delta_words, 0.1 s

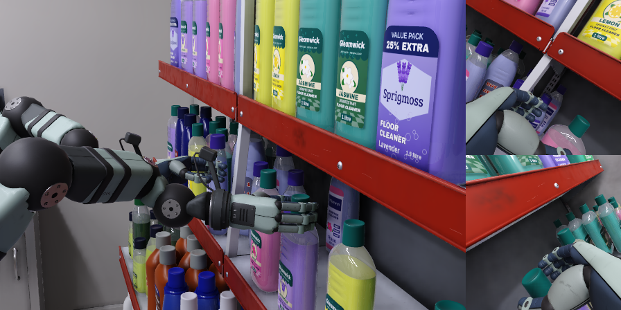R 112 296 883, 84 9 53, 54 -4 -84, 45, tips 13 10 104, 17 68 105, 3 66 106, -10 70 102. L -33 295 1058, 92 9 -37, -38 4 -92, 60, tips 13 -3 104, 18 -75 106, 3 -75 105, -11 -76 102. Camera 513, 0 24 97, 100 -1 0

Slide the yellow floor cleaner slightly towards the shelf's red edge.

R left 1 near 1 tipaway 0 open 1t500499500i500501500m500503499r500500501 L right 0 close 1t500499500i500500500m500500500r500500500
